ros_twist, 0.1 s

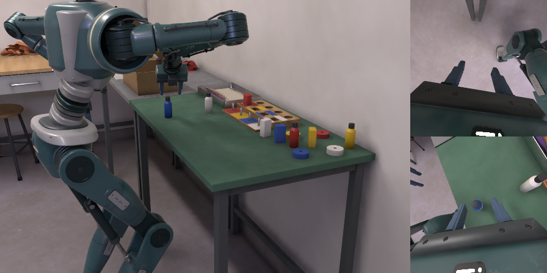R 340 51 887, 21 53 -82, 92 -39 -1, 56. L 128 396 702, 8 -3 -100, -31 -95 0, 60. Base. Camera -447 -1420 1305, 51 79 -34, 84 -54 -1

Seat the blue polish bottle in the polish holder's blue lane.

right_twist: {linear: {x: -0.019, y: 0.002, z: -0.002}, angular: {x: 0.00, y: -0.03, z: 0.09}}
right_gripper: {position: 0.056}
left_twist: {linear: {x: 0.000, y: 0.000, z: 0.000}, angular: {x: 0.00, y: 0.00, z: 0.00}}
left_gripper: {position: 0.060}
cmd_vel: {linear: {x: 0.000, y: 0.000}, angular: {z: 0.00}}
